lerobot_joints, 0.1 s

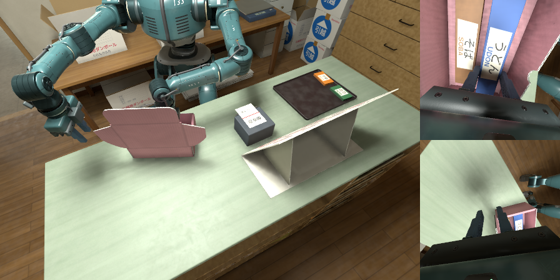R joints 94 8 -77 22 80 -105 -80, 630 -206 191, -11 0 -99, -99 -5 11, 30. L joints 77 15 -86 80 79 -89 -22, 492 30 44, -1 0 -100, -100 -6 1, 44. Torso joints 352. Base. Camera 1029 248 695, -60 -8 -80, -5 100 -6
{"right_j1.pos": 94.4, "right_j2.pos": 8.2, "right_j3.pos": -77.0, "right_j4.pos": 21.6, "right_j5.pos": 80.3, "right_j6.pos": -105.0, "right_j7.pos": -79.5, "right_grip.pos": 27, "left_j1.pos": 77.4, "left_j2.pos": 15.5, "left_j3.pos": -85.5, "left_j4.pos": 80.3, "left_j5.pos": 78.5, "left_j6.pos": -89.1, "left_j7.pos": -22.2, "left_grip.pos": 40, "t1.pos": 351.8, "forward.pos": 0.0, "left.pos": 0.0, "turn_left.pos": 0.0}

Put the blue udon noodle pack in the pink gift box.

{"right_j1.pos": 94.4, "right_j2.pos": 8.3, "right_j3.pos": -77.0, "right_j4.pos": 21.8, "right_j5.pos": 80.3, "right_j6.pos": -105.0, "right_j7.pos": -79.4, "right_grip.pos": 27, "left_j1.pos": 76.2, "left_j2.pos": 15.3, "left_j3.pos": -87.5, "left_j4.pos": 79.4, "left_j5.pos": 77.8, "left_j6.pos": -86.5, "left_j7.pos": -22.5, "left_grip.pos": 37, "t1.pos": 352.0, "forward.pos": 0.1, "left.pos": -0.1, "turn_left.pos": 0.0}
